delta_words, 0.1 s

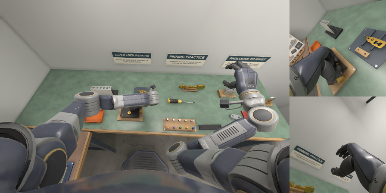R 382 385 356, 8 64 76, 7 -77 64, 50, tips 15 14 124, 21 79 126, 4 79 125, -12 80 122, -28 82 109. L -61 704 350, 0 100 -1, 93 0 -36, 6, tips 17 -32 107, 18 -63 108, 6 -43 74, -10 -40 66, -21 -39 59. Base. Head 3 58. Camera 739, 0 85 53, 100 0 0

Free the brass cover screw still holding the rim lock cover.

R left 1 up 1 near 1 tipaway 0t500500500i500500500m500500500r500500500l500500499 L near 1 tipaway 0 close 1t500500501i500500500m500500501r500500500l500500501 B500500500
